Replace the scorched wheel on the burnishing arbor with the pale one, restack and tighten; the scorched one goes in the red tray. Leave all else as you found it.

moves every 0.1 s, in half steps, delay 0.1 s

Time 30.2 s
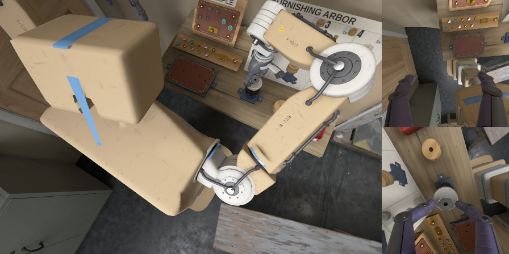C572 R537677345500600500414500448040t500472646i500528647e557591296 L432623386500600500584500447126t500575646i500426647e384560358

R499496497500606500500
R499498497500608500500e499500502
R501498498500608500500
R499498497500608500500e497498501
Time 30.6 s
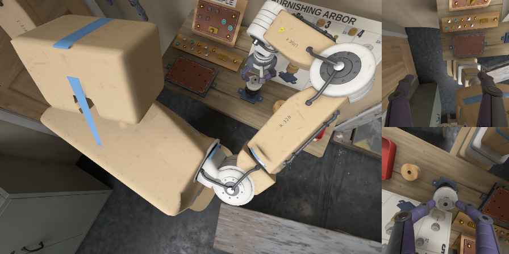C572 R537677345500600500403500524040t500472646i500528647e557591296 L432623386500600500585500447126t500575646i500426647e384560358

R499498497500608500500e497498501
R499498497500606500500
R499498497500606500500e499502502
R501498498500608500500
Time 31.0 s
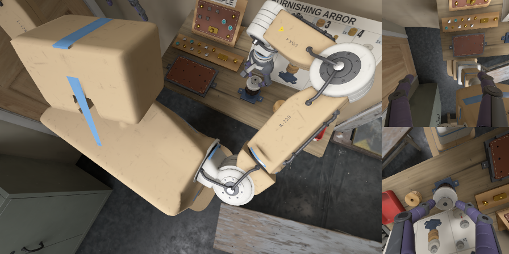C572 R537677345500600500448500586040t500472646i500528647e557591297 L432623386500600500585500447126t500575646i500426647e384560358

R499496497500606500500e501506503
R499498497502602501500t500505500i500495500e498498499
R499498497500574500500
R499496497500544500500i500495500
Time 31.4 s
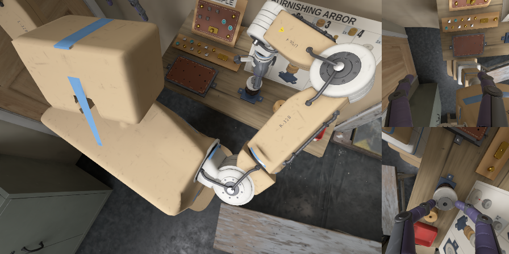C572 R537677345500600500520500598036t500474646i500526647e557591296 L432623386500600500585500447126t500575646i500426647e384560358

R499498497500522500500t500505500i500495500
R501498498500510500500t500500501i500495500
R501498498500500500500t500501500i500499500
R499498497500488500500t500507498i500491497
